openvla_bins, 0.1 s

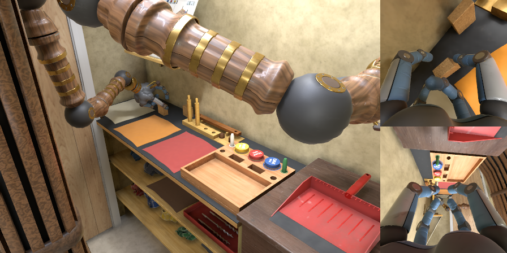R 375 -14 957, -42 49 77, -90 -31 -29, 35, tips 0 -28 179, 28 0 179, 0 27 179, -27 0 179. L -159 -120 1736, 61 41 68, 58 34 -74, 70, tips 0 45 179, 50 0 179, 0 -45 179, 26 0 114. Base. Camera 1531, -5 -89 -46

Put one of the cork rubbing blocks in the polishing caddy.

128 128 128 128 128 128 46 128 128 128 128 128 128 128 128 128 128 128 128 128 128 128 128 129 129 92 128 128 128 128 128 128 128 128 128 128 128 128 128 128 128
